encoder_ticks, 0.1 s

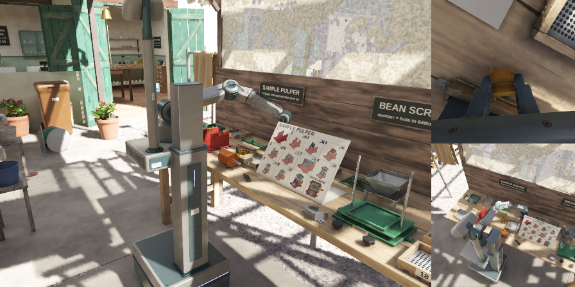R joints 95 73 -51 68 60 64 84, -260 -568 47, 3 -5 -100, 81 58 0, 27. Torso joints 568. Base. Camera -1405 691 652, 78 -54 -31, -56 -83 0
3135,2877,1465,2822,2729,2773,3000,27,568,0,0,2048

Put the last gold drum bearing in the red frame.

3094,2813,1461,2890,2695,2775,2919,17,569,0,0,2048
